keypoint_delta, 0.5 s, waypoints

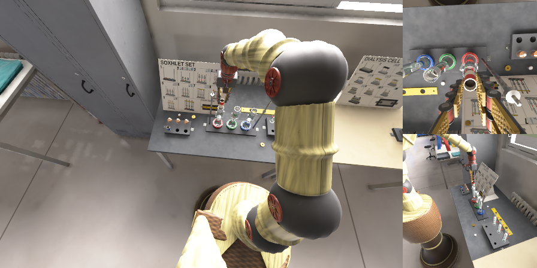R 119 699 531, 0 100 0, -99 0 10, 23. Base. Camera 1736, 0 91 42, 100 0 0

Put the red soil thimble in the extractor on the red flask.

R500534500495499500504499499 B500500500
